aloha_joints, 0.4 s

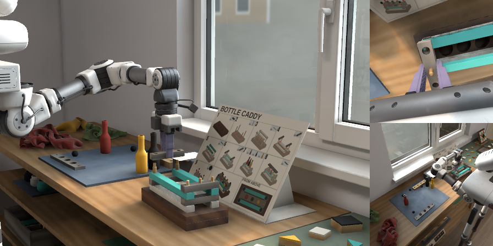R joints -14 108 84 106 72 90 -86, 602 -311 152, 1 -1 -100, -11 -99 0, 22. Torso joints 587. Base. Camera -251 -1673 538, 55 82 -18, 83 -56 0
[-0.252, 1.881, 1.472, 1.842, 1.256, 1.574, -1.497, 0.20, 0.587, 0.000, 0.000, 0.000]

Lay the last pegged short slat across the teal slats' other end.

[-0.251, 1.860, 1.503, 1.867, 1.278, 1.551, -1.513, 0.00, 0.587, 0.000, 0.000, 0.000]
